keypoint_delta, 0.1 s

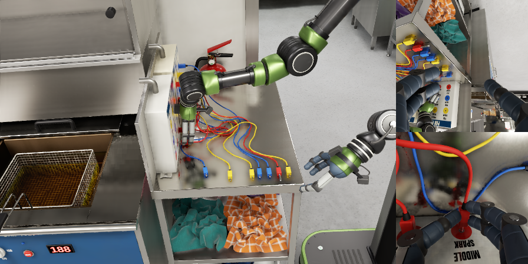R -114 829 1065, -14 97 -18, 16 -16 -97, 6, tips 0 -9 143, 12 14 146, -12 14 147. L 231 736 742, -62 72 30, -44 0 -90, 60, tips 0 39 145, 12 -38 147, -12 -38 147. Base. Camera 878, -5 60 80, 100 9 0

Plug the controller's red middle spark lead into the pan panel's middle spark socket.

R484501500496498494494500506t500524486i500478490m500477489 L498500500499501496503501504t500501500i500500500m500499500 B500500500
